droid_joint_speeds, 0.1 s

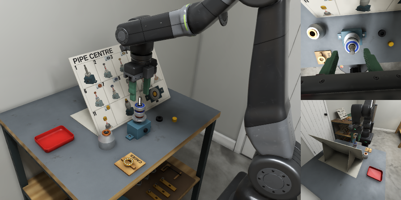R joints -9 26 85 0 69 8, 528 8 171, 0 1 -100, 1 -100 -1, 55. Torso joints 419. Base. Camera 12 556 598, 56 -65 -51, -74 -67 5

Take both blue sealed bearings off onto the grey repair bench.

[0.02, 0.20, 0.22, 0.00, -0.41, -0.02, 0.50, 0.000, 0.000, 0.000, 0.00]
